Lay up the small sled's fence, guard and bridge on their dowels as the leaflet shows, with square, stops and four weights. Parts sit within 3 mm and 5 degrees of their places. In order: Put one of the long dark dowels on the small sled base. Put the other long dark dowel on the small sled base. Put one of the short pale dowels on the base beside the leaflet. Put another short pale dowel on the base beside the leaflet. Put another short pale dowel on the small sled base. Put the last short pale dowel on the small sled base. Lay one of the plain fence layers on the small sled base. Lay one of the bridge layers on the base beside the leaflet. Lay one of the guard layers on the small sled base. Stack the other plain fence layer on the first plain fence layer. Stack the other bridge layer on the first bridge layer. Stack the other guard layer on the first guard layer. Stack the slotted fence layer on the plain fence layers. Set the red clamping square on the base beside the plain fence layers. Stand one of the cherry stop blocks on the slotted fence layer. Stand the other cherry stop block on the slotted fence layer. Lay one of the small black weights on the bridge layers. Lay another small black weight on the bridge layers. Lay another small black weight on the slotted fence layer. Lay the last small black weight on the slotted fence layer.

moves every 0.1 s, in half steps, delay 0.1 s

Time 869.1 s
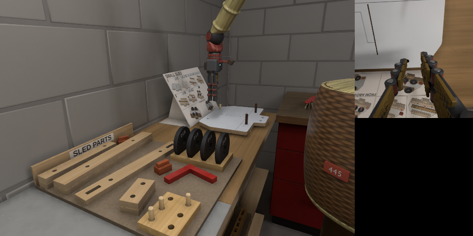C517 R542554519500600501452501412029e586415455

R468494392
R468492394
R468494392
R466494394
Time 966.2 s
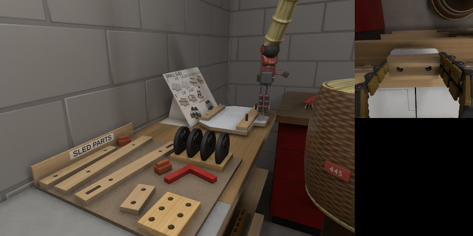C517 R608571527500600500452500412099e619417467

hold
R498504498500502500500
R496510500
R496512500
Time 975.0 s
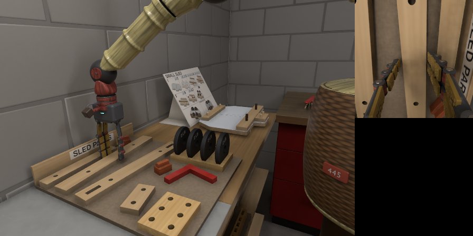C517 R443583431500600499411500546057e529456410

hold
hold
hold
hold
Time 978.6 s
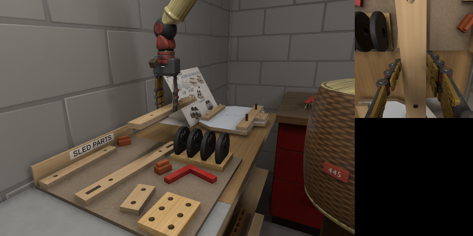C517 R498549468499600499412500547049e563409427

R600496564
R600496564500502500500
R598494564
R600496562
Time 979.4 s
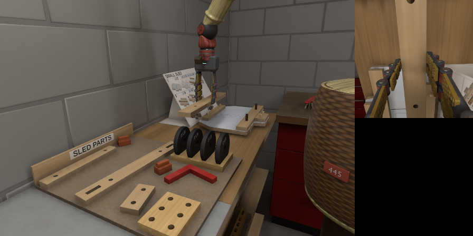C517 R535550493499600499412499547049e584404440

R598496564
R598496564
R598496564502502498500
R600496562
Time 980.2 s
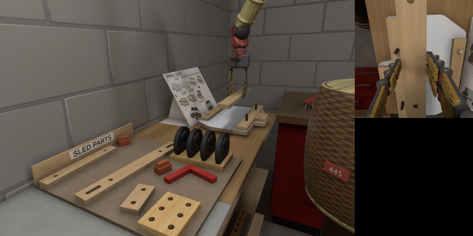C517 R575550520499600499412500548049e604405454

R598504562
R587528555
R573554546
R546566527
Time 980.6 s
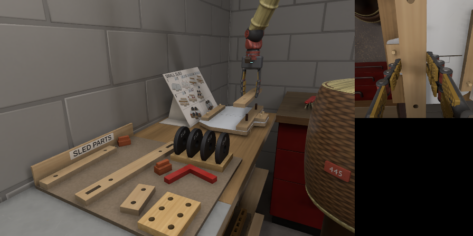C517 R593557532499600498412500548049e612411463

R519560513
R504536500
R498510498
hold
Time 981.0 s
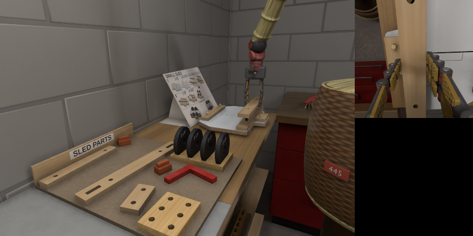C517 R596565534499600499412500548049e613417467

hold
R498502500
R496508502
R496510502
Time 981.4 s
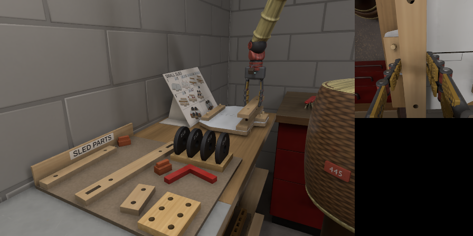C517 R595567534499600499412500548049e613418468

R498506500502502500500
R500506498
R502506496
hold
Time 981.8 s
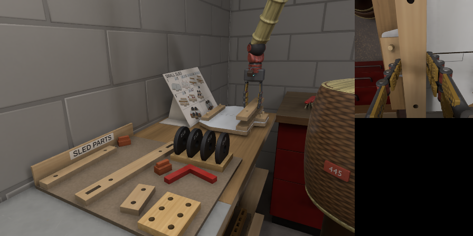C517 R595569534500600500413500549049e612420468

hold
hold
R500506498
R500516498
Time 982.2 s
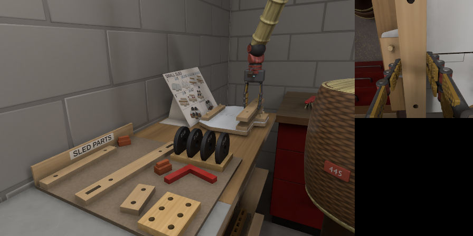C517 R595570535500600500413500549049e612420469

R500524498
R500522500
R500520498
R502514496
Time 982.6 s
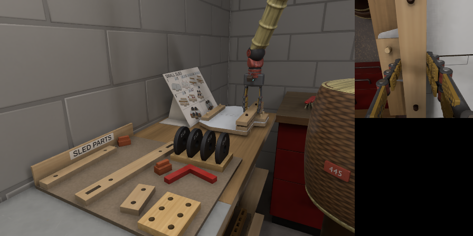C517 R595576535500600499413500549049e612425471

R500504498
Re495508514
hold
R502502498
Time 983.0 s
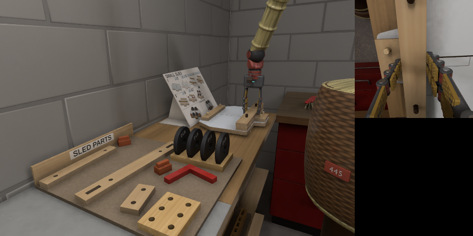C517 R595576535500600499413500549049e611425472

R502504498500500500515
hold
hold
hold
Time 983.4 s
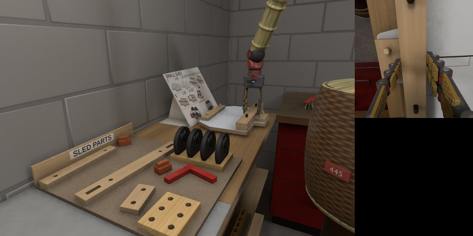C517 R595577535500600499413500549053e611426472

R500498498
hold
hold
hold
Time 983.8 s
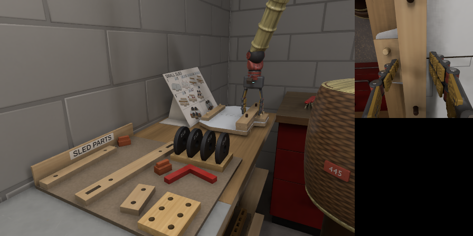C517 R595577535500600499413500549064e611425472

hold
hold
hold
R500472498
R496448494
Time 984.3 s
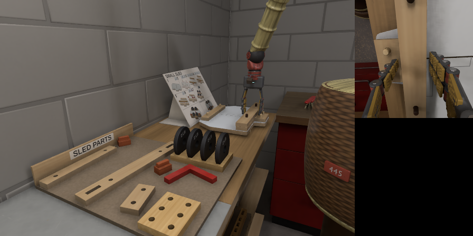C517 R595576534500600499413500549064e611424471

R475430481
R452434463502500502474
R427458450502500504500
R414486441
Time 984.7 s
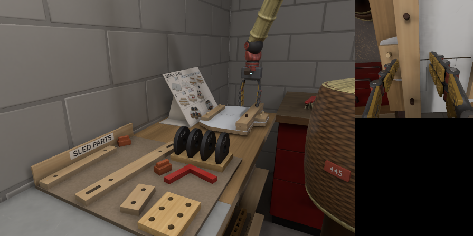C517 R586564529498600501413498549064e608414464

R408504437500500504500
R406506437502500506500
R408504437502500506500
R410502437502500506500
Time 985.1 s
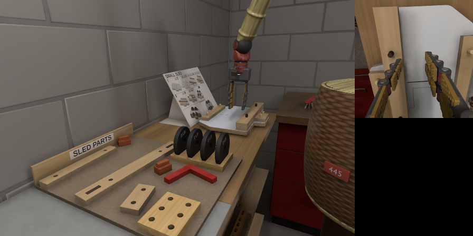C517 R564565515496600503413495549038e598412457

R410502437500500506500
R410502437500500506500
R410502437502500506500
R410504437502500506500
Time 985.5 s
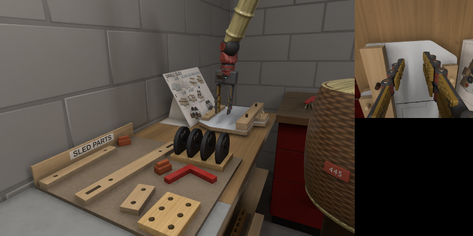C517 R548566503493600504413492549038e587412450

R410504437502500506500
R410502439502500506500
R410502439500500506500
R410502437500500506500
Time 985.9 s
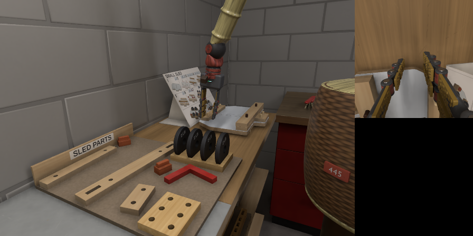C517 R529568491491599506413489549038e577413443

R410502437502500508500
R410502439
R410502437502500506500
R410502437502500506500
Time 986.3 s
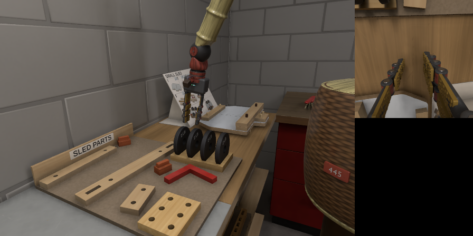C517 R510569478488599508414485549038e567415435

R410502437502500506500
R410502439500500506500
R412504437500500506500
R410502439502500508500
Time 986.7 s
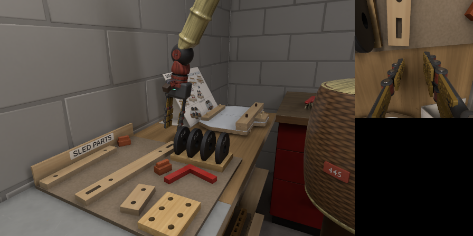C517 R488571464484598509414482548038e557419427

R410502437
R410502437502500506500
R412502437502500506500
R412502439502498508500
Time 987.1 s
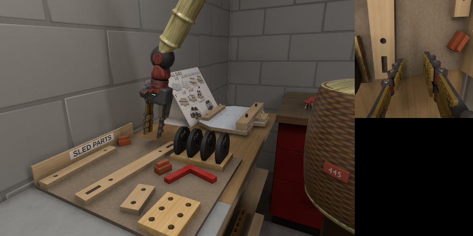C517 R472572453482598511415479548038e548425419

R410500439
R412502437502500506500
R410500437502500506500
R412502437502500506500
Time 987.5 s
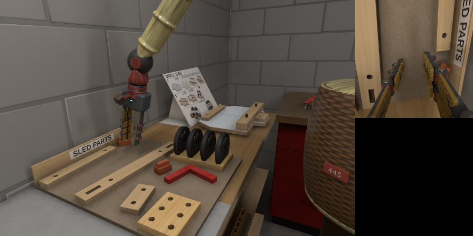C517 R453573440479597513416475547038e540432411

R412502439502500506500
R412502439502500508500
R414500439
R421500442502500506500
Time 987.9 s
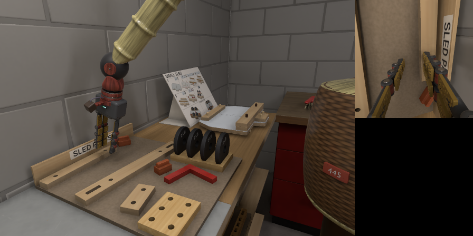C517 R434574428476596514416472547038e532442403

R437500454
R456500466500500504500
R479496485
R496494496500500504500
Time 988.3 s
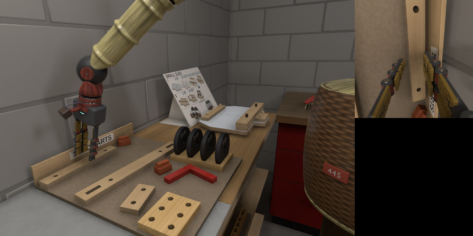C517 R423575421474595515417470547038e528450398

hold
hold
hold
R502496498
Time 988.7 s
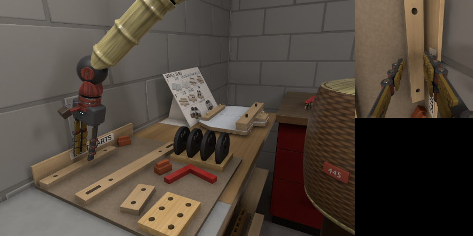C517 R423575421473595515417469547038e529449398

hold
hold
R506494500
hold
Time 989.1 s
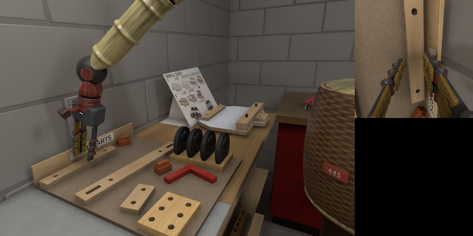C517 R423575421473595515417469547038e529449398

hold
hold
R498510500500498500500
R494524502
